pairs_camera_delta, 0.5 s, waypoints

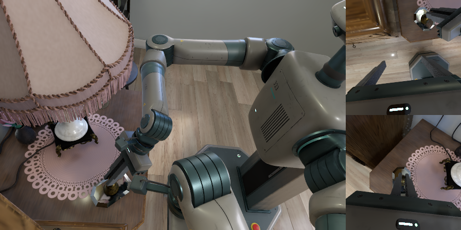R -201 206 675, -61 69 40, -50 -72 48, 11. L -10 257 500, -19 63 75, -1 -77 64, 128. Camera 766, 19 -63 -75

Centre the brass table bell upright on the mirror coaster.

R: position x=-1 y=+5 z=+7 grip=+24 | L: position x=+0 y=+0 z=+0 rotation rx=-0.1 ry=-0.1 rz=+0.0
